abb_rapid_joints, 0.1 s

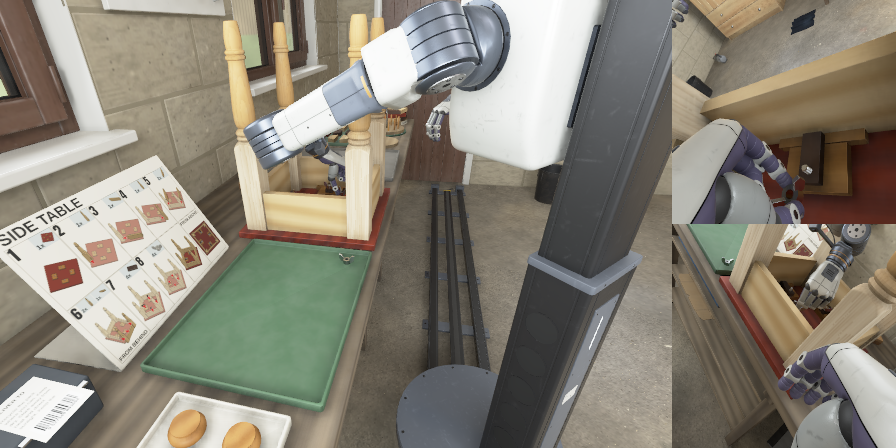R joints 30 49 -21 96 94 -91 -53, 477 -276 965, -12 7 -99, 17 98 5, 60, tips 15 9 124, 21 84 125, 4 85 126, -13 85 122, -28 87 109. L joints 58 31 -74 73 100 -67 -75, 539 98 844, 0 0 -100, 25 97 0, 4, tips 15 -33 124, 16 -61 124, 7 -44 63, -10 -43 55, -22 -42 51. Torso joints 755. Base. Camera -342 644 1284, 76 -45 -47, -52 -85 -3
T_ROB_R: MoveAbsJ [29.9,49.3,-20.6,95.8,93.7,-91.2,-53.0], vmax, fine, tool0;
T_ROB_R: g_MoveTo 59.9;
T_ROB_R: Set_thumb [15.1,9.3,124.4];
T_ROB_R: Set_index [20.9,84.0,124.9];
T_ROB_R: Set_middle [3.9,84.5,125.8];
T_ROB_R: Set_ring [-12.7,85.2,121.5];
T_ROB_R: Set_little [-27.8,86.7,109.3];
T_ROB_L: MoveAbsJ [57.5,31.2,-73.5,73.1,100.2,-67.3,-74.6], vmax, fine, tool0;
T_ROB_L: g_MoveTo 4.3;
T_ROB_L: Set_thumb [15.1,-33.4,123.9];
T_ROB_L: Set_index [15.6,-60.9,124.4];
T_ROB_L: Set_middle [6.9,-44.5,63.3];
T_ROB_L: Set_ring [-10.0,-43.2,55.5];
T_ROB_L: Set_little [-21.9,-41.6,50.9];
Set_torso [755.4];
Set_base [0.0,0.0,0.0];

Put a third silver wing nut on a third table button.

T_ROB_R: MoveAbsJ [29.9,49.4,-20.5,95.8,93.7,-91.2,-53.0], vmax, fine, tool0;
T_ROB_R: g_MoveTo 60.1;
T_ROB_R: Set_thumb [15.1,8.9,124.4];
T_ROB_R: Set_index [20.9,84.2,124.9];
T_ROB_R: Set_middle [3.9,84.3,125.7];
T_ROB_R: Set_ring [-12.8,85.8,121.5];
T_ROB_R: Set_little [-27.9,86.6,109.4];
T_ROB_L: MoveAbsJ [56.9,31.5,-73.9,75.6,98.9,-65.9,-72.4], vmax, fine, tool0;
T_ROB_L: g_MoveTo 0.0;
T_ROB_L: Set_thumb [15.3,-42.2,121.5];
T_ROB_L: Set_index [16.6,-52.2,121.6];
T_ROB_L: Set_middle [6.9,-44.5,63.2];
T_ROB_L: Set_ring [-10.2,-43.5,55.2];
T_ROB_L: Set_little [-21.4,-41.2,50.9];
